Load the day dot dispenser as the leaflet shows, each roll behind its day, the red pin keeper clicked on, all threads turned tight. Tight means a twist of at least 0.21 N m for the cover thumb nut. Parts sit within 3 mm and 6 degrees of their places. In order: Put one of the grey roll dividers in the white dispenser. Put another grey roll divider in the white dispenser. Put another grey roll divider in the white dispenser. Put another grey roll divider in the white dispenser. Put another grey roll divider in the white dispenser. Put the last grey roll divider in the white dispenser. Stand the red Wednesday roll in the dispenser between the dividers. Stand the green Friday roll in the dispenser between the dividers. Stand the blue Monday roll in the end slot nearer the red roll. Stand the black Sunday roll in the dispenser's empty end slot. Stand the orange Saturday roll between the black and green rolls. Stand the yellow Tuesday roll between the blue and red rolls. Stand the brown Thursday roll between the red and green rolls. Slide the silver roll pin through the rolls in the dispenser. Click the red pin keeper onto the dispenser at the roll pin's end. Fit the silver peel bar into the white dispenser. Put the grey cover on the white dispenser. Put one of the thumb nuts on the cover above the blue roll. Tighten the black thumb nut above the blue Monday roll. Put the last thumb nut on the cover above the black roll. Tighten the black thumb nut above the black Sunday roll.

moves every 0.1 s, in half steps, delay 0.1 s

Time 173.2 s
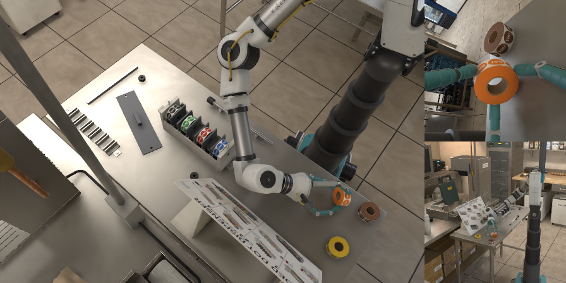C561 R599738336590543499457590500054t500468699i529517699m470516699e520671418

Rt500507499i490494498m510496498
Rt500502499i497498499m504499499
Rt500499500i501500500m499500500
Rt500499500i501501500m499501500
Rt500499500i501502500m498501500
R504500501t500499500i502502500m498502500
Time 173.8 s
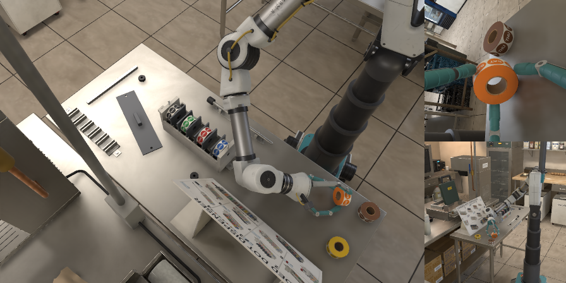C561 R599739336590544499456590500057t500465699i530517699m469517699e520671418

Rt500495500i505503500m495503500
Rt500489500i509505500m491505500
Rt500490500m493504500
Rt500495500
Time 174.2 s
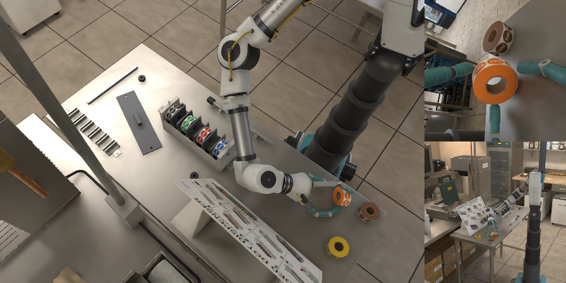C561 R599739336590544499456590500074t500456699i537521699m462521699e520671418

hold
hold
R502496502499500504500
R508488500500500516500
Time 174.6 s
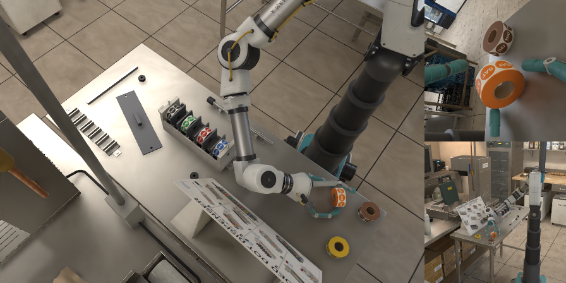C561 R599739336590544499456590500079t500454699i540523699m460522699e520671418

R515478501500500529500
R516472500500500537500
R518472500500500537500
R512480499499500525500
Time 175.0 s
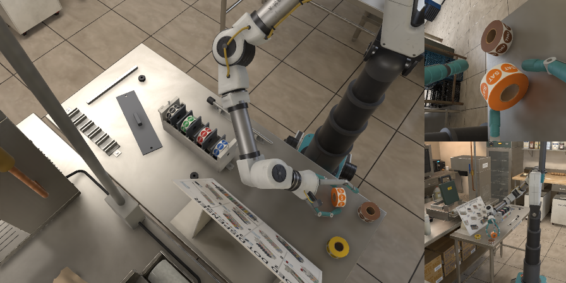C561 R601737336581558499442581501079t500454699i540523699m460522699e514664416

R508488500
hold
hold
hold
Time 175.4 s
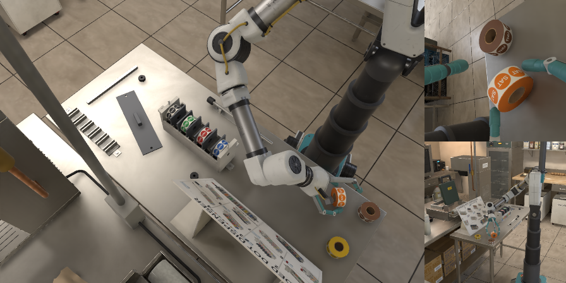C561 R601735336577564499436577501079t500454699i540523699m460522699e513662415

R498498498t500505500i495497500m505498500
R495496497t500511500i490495500m510495500
Rt500512500i490494500m510495500
Rt500504499i494497499
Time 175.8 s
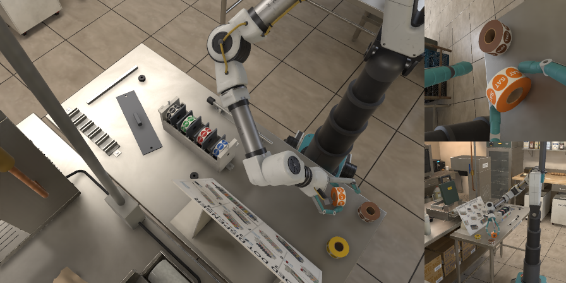C561 R601735336577564499436577500063t500464699i534519700m466519699e513662415

Rt500504499i490495498m510495498
Rt500506498i486493497m514493497
hold
hold
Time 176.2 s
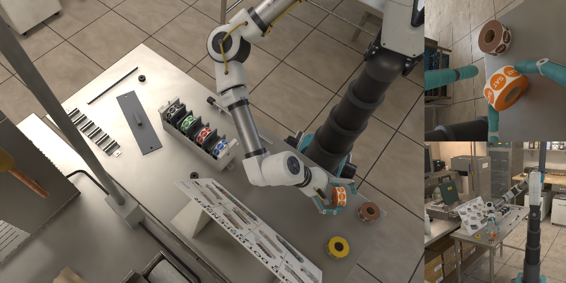C561 R601735336577564499436577500055t500471697i533515699m467514699e513661415

hold
R502464502
R502426502
R495384505498502502500
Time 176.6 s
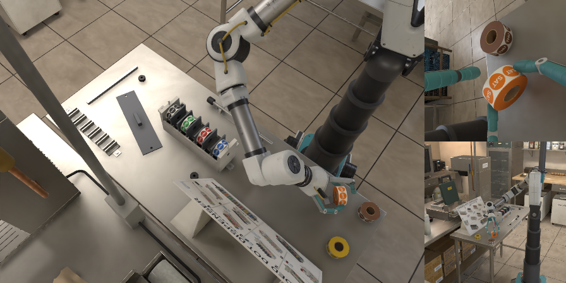C561 R600730336577564499436577501054t500471697i533514699m467514699e511659415

R484366512500504502500
R453372527500508500500
R420396545500512498500
R388436560500518498500
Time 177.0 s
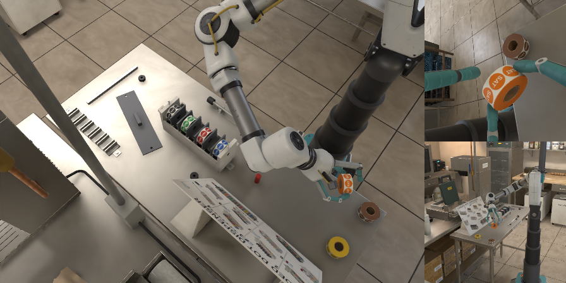C561 R593709339576565495435576503054t500471697i533514699m467514699e502649424

R372468568500520498500
R364488572502522500500
R363496572502522500500e476436629
R363498572502522500500
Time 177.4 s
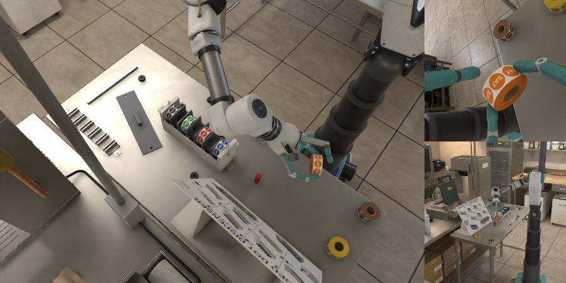C561 R569705351575565485436576512054t500471697i533514699m467514699e495639447

R363498572500522500500
R363498572500522500500
R363498572500522500500
R363498572500522500500
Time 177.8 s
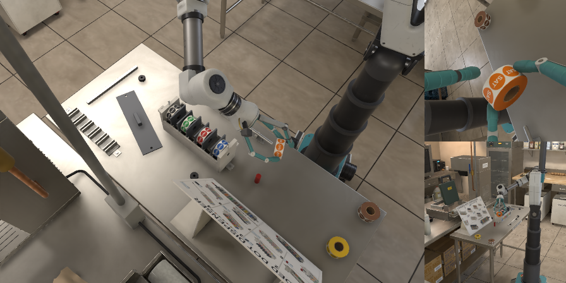C561 R545705364572564475439576520054t500471697i533514699m467514699e495627466

R363498572500522500500
R363496572500524500500
R363496572500524500500
R363496572500522500500
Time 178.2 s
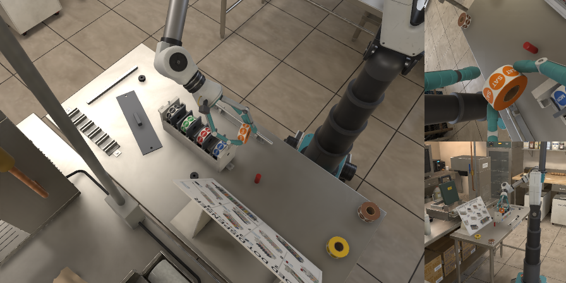C561 R520705376568564465443577529054t500471697i533514699m467514699e496616477

R362496570500522500500
R362498570500522500500
R366498569500524500500
R374498567500522502500
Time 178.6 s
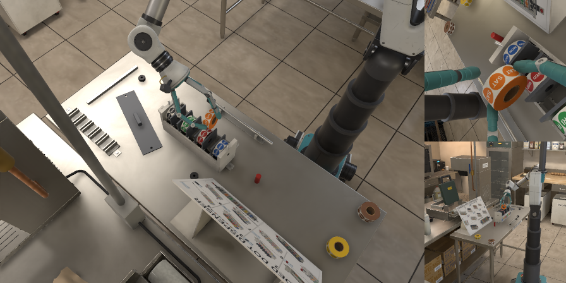C561 R495705388563564456448577536054t500471697i533514699m467514699e498611481

R390498560500518502500
R421506542500514502500
R454514525
R484514512
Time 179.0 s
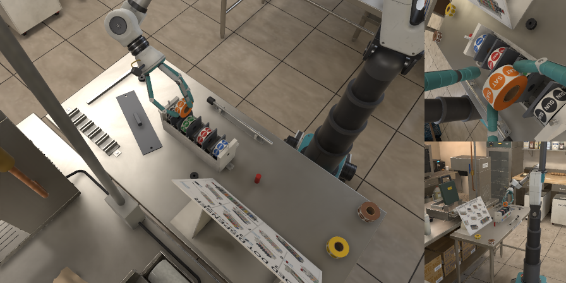C561 R478706396558564450451577541054t500471697i533514699m467514699e498612481

hold
R502498502
hold
hold
hold
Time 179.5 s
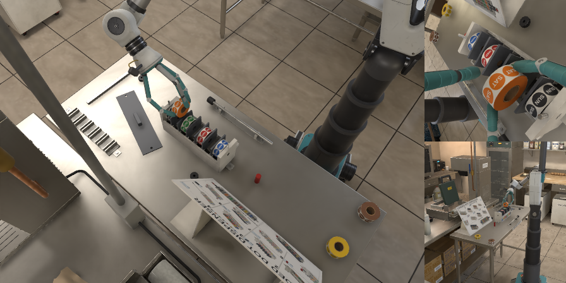C561 R477708397558564450451577541054t500471697i533514699m467514699e498613481

hold
hold
R504496501
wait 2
R505496497505502505500
R507498494508504510500
R507504494
R506516499
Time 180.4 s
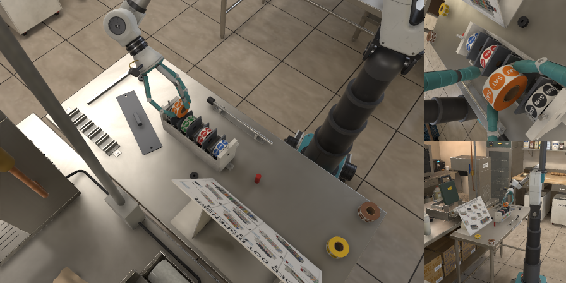C561 R477708396555568451449574544054t500471697i533514699m467514699e498610482

R504530501
R502540502
R504552501
R506558499
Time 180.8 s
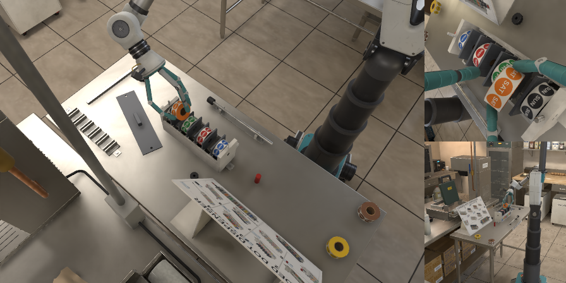C561 R477713396554569452448573545053t500471697i533513699m468513699e497615480

R506554499i488498498
R502544502500500502500t500495503i501505502m499505502e497534478
R501526504t500495502i507508503m493508503
Ri506509503m493509503
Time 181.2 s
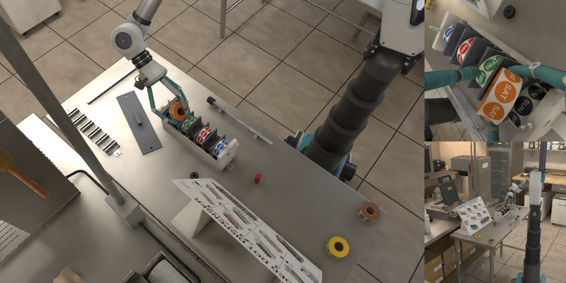C561 R478723396555569452448573545049t500468699i527513699m474514699e497620477

R502500502i502505501
hold
Ri499501499
Ri499500499m501500499
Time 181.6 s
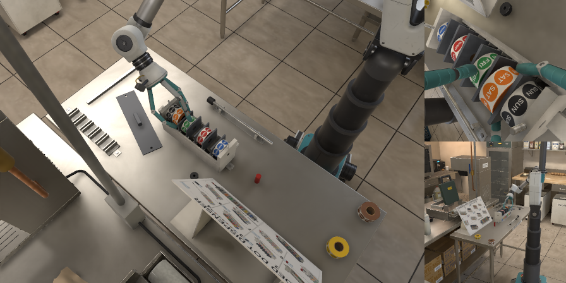C561 R478724396554569452448573545060t500466699i531520701m468520701e497620477

Ri498499499m502499499
Ri498499499m503498499
Ri497498499m503498499
Rt500495500i502501499m498500499
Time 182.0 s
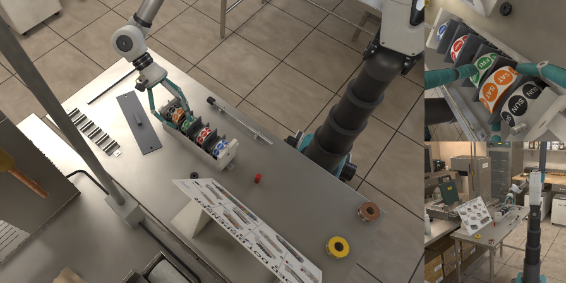C561 R478724396554569452448573545058t500466699i531519700m469519700e497620477

Rt500490500i508505499m492504499
R504494499t500485500i514508499m486508499
Rt500484500i515508500m485508500
R506494499i512507500m488507500
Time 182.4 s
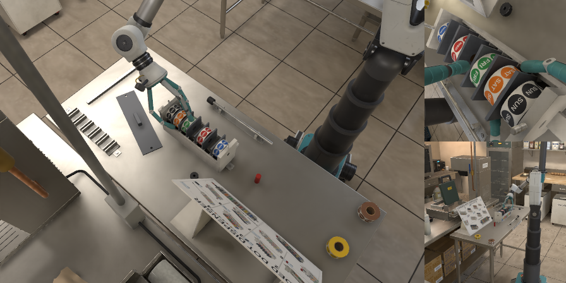C561 R478723396554569452448573545087t500450699i544525699m458523699e497620477

Ri505503500m491507500
R506492499i500500501m498501500
R506492499i499499501m501499501
R506490499
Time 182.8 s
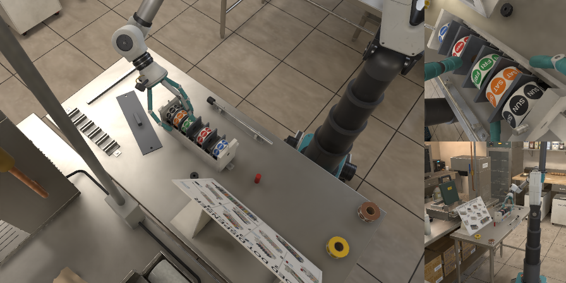C561 R478723396554569452448572545099t500445699i548528700m451528699e497619477

R506492499m502499500
R506492499
hold
hold
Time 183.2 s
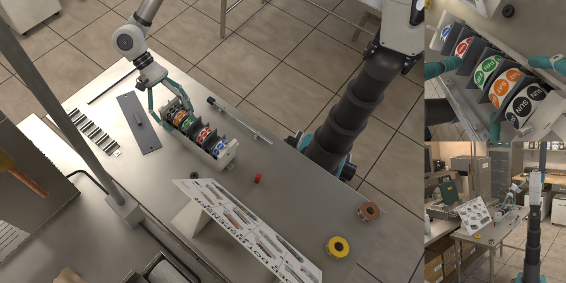C561 R478722395554569452448573545097t500445699i548528700m453527699e497619477

hold
R502464502t500504500i497499499m503498500
R504426501t500505500i493496499m505498500
R510386498500500502500t500505500i496498500m505498500
R526368486503498503500t500505500i496497500m505498500
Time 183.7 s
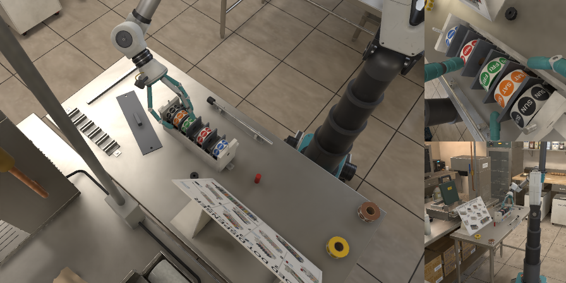C561 R478715395554569452448572545088t500449699i543525699m456526699e498612481

R551376464507496511500t500501500m502499500
R580400439510494516500t500506500i492495500m507495500
R605436419513492522500t500502500i498499500m502498500
R618464406514490524500t500504500i496498500m504497500
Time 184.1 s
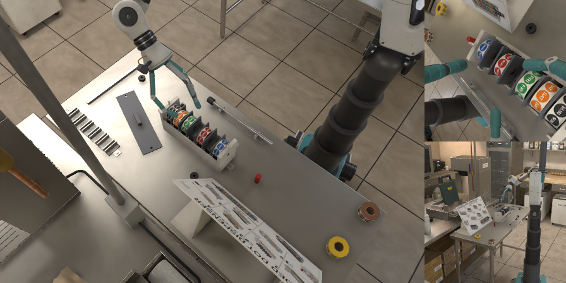C561 R487696388550575456442566547076t500455699i538522699m462522699e499601486

R624484402514490526500t500499500i502501500m498501500
R625492400514490526500
R627494400516490527500
R625494400516490527500
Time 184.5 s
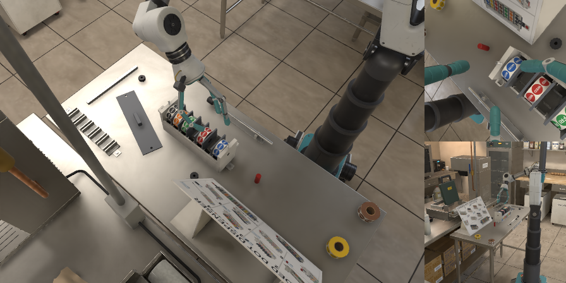C561 R508694371540585466430552548077t500455699i539522699m461522699e496610478

R625494398514492527500e475586381
R623494398514492527500e481584355
R625492398515492529500e490576330
R627494400517492529500
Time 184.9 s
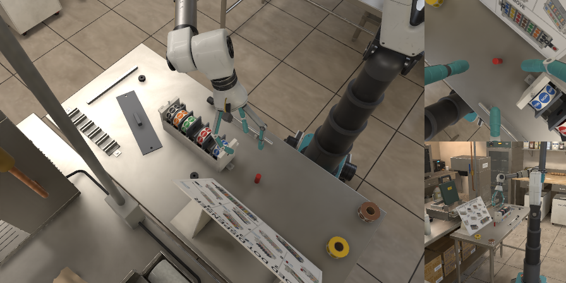C561 R528694354527593477420535548078t500454699i539522699m461523699e492626453

R627494400517492529500
R627494400517490529500
R629494401514490527500
R629496401514490527500
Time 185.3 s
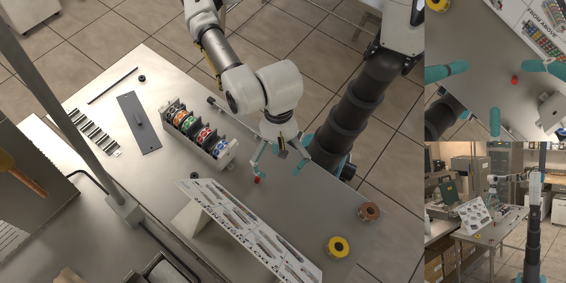C561 R548694336512599488413516546078t500454699i539522699m461523699e498635416

R630496403514490527500
R629496401515490529500e607472310
R629498401515490529500e619444319
R628502403514492527500e633430335
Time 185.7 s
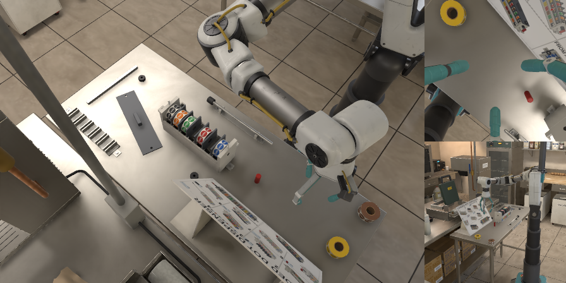C561 R569694319496600499409497542078t500454699i539522699m461523699e516631380

R621520407512492526500e645450361
R610546416512492524500
R582584438506492519500
R555614461505496511500
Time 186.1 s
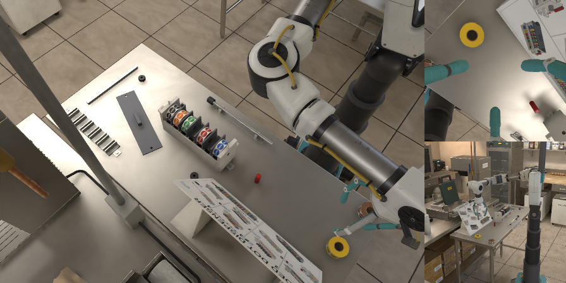C561 R588699303480598508409479536078t500454699i539522699m461523699e541626358

R525636482
R507640494
R500622502
R500594502
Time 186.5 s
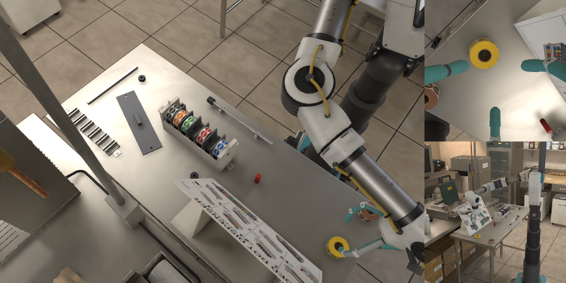C561 R592722299477597510410475535078t500454699i539522699m461523699e550636357

R502554502
hold
hold
hold
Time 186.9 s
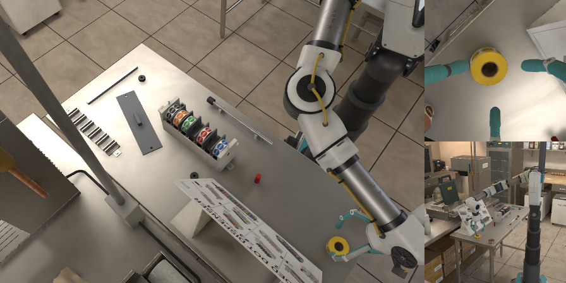C561 R592731299477597509409476535078t500454699i539522699m461523699e552639358

R504520501498498500500
R504542499
R504558499
R503554497
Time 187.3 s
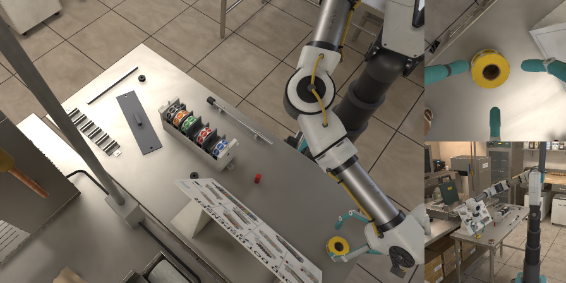C561 R593736299477597508409476534078t500454699i539522699m461523699e554642358

R502538500
hold
hold
hold
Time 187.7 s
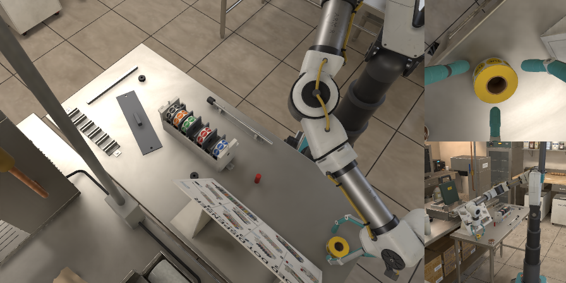C561 R593742299477597508409476534077t500455699i539522699m461523699e555644359

Rt500505500i495498500m505497500
Rt500511500i490495500m510495500
Rt500512500i490494500m510494500
Rt500505500i496497500m504498500
